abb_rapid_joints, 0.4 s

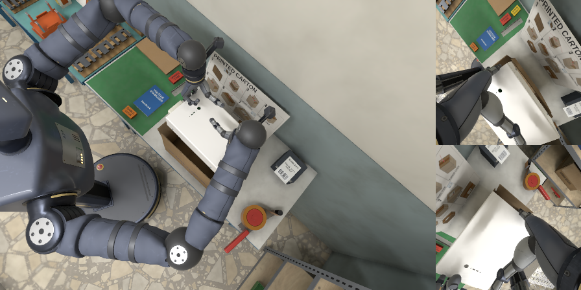R joints 104 30 -83 72 108 -105 110, 561 -112 1245, -35 64 -68, 30 -61 -73, 96, tips 15 -36 106, 20 145 95, 1 149 105, -19 143 100, -31 126 82. L joints 109 22 -87 85 -75 92 2, 565 14 1244, 35 -63 -70, 32 -62 72, 96, tips 15 36 106, 26 -141 100, 5 -147 107, -15 -141 101, -17 -33 73. Torso joints 786. Base. Camera 390 -300 1969, 21 22 -95, 94 -33 13
T_ROB_R: MoveAbsJ [104.3,29.5,-82.7,72.2,107.9,-105.4,110.3], vmax, fine, tool0;
T_ROB_R: g_MoveTo 96.0;
T_ROB_R: Set_thumb [15.3,-35.9,106.3];
T_ROB_R: Set_index [20.4,145.4,94.6];
T_ROB_R: Set_middle [0.8,149.4,104.8];
T_ROB_R: Set_ring [-19.0,143.1,99.5];
T_ROB_R: Set_little [-31.3,125.8,82.2];
T_ROB_L: MoveAbsJ [109.0,22.3,-87.2,84.6,-74.7,92.4,2.5], vmax, fine, tool0;
T_ROB_L: g_MoveTo 96.0;
T_ROB_L: Set_thumb [15.4,36.2,106.1];
T_ROB_L: Set_index [26.5,-141.1,100.2];
T_ROB_L: Set_middle [5.3,-146.9,107.0];
T_ROB_L: Set_ring [-14.5,-141.1,101.0];
T_ROB_L: Set_little [-17.3,-32.7,72.6];
Set_torso [786.3];
Set_base [0.0,0.0,0.0];

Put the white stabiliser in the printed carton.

T_ROB_R: MoveAbsJ [103.9,28.4,-81.3,73.9,110.3,-103.5,111.3], vmax, fine, tool0;
T_ROB_R: Set_thumb [15.9,-36.0,106.5];
T_ROB_R: Set_index [26.1,136.4,104.9];
T_ROB_R: Set_middle [3.2,129.8,120.0];
T_ROB_R: Set_ring [-16.4,125.0,114.7];
T_ROB_R: Set_little [-30.7,124.5,83.6];
T_ROB_L: MoveAbsJ [108.8,22.1,-86.1,85.5,-74.4,89.2,5.2], vmax, fine, tool0;
T_ROB_L: Set_thumb [15.4,36.3,106.0];
T_ROB_L: Set_index [24.8,-124.3,114.0];
T_ROB_L: Set_middle [-0.2,-130.3,118.6];
T_ROB_L: Set_ring [-19.9,-124.0,114.2];
T_ROB_L: Set_little [-17.2,-32.7,72.6];
Set_torso [787.2];
Set_base [0.0,0.0,-2.3];
